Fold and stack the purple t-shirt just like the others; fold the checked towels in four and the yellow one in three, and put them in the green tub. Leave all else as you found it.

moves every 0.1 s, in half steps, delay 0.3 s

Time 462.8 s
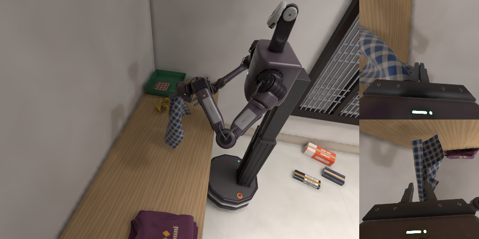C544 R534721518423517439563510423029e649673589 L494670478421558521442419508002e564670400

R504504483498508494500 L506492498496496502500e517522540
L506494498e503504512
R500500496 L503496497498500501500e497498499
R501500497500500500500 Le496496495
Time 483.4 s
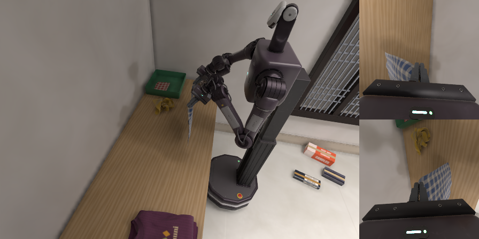C544 R534677522440579513577562484002e599665586 L522677462436577494424439523002e599692414

R516524502 L514524492499500498500
R512526502499500498500 L509526492
R507526501 L504526494
R499526503 L497528497499500498500
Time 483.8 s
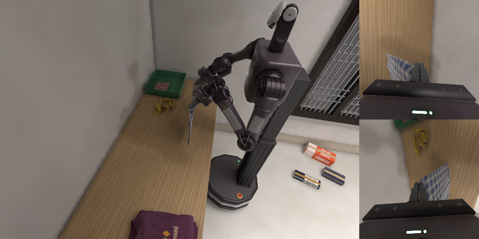C544 R537680522440579513577561483002e602666588 L524680461436577494424439523002e603692409

R489526505 L487526501
R478526505 L477524503
R470526506 L470526506
R466526508e506530469 L466526506
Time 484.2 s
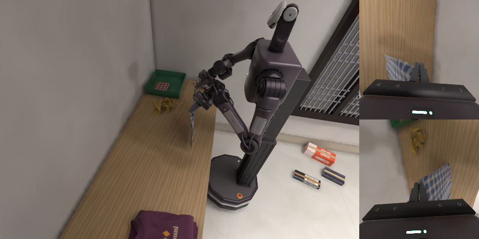C544 R537686522441580512578560483002e606668587 L524686460437578493423440523002e603691405

R462524508 L461524506
R458524509 L457524507
R455524511 L454524509
R453524512 L450524511
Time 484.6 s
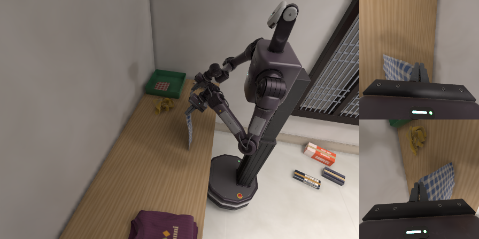C544 R529692524441580512578560483002e608675581 L517693462438578493423440523002e598689403

R452526510 L450526511
R450526511 L450526511
R453528512 L452528510
R455530511502500504500 L453530512501502502500
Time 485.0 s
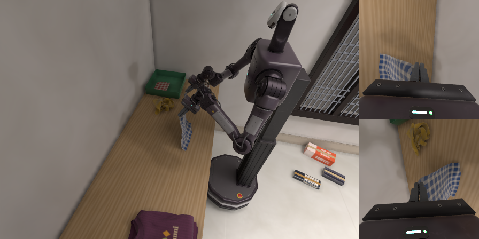C544 R519698526441580512578560483002e611685566 L506698464438578493423440523002e590687403

R453530512 L453530512502502504500
R453530512502500504500e504512418 L452532510502500504500
R453534512502500504500e499506426 L452534510502500504500
R452534510502500504500 L452534510
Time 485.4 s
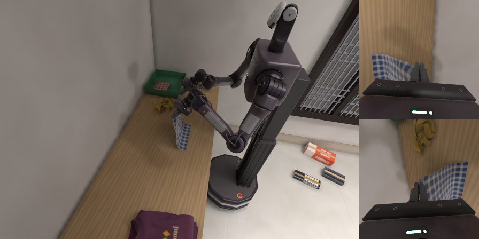C544 R508706529441580513578561483002e615691548 L495706466437577493424440523002e580682401

R452532510501500506500 L452534510502502504500
R453532512 L453532512
R455532513500500504500 L455530511500500504500
R455528513501500506500 L455530513500500504500
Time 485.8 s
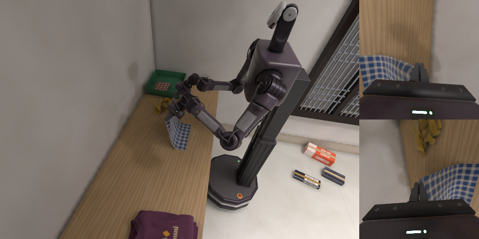C544 R497714531439578513577562484002e613692536 L484714469435576494425438523002e571676400

R456526510501500508500e471490497 L456530510502500506500
R456526510501500508500e468488507 L456530510502502506500
R457526512501500508500 L457528512501502508500
R457524512501500508500 L459526511501500508500
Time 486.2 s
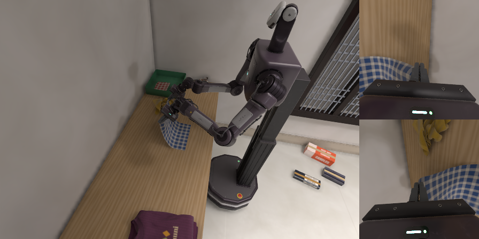C544 R486722533437576513575565484002e609690532 L473721471433574494427436522002e565672404

R456524510501500508500e462484512 L460526509501500508500
R456524510501500508500e460482519 L458526509501502508500
R459524511501500508500 L459526511501502506500
R460522513501500508500 L461526510501502506500
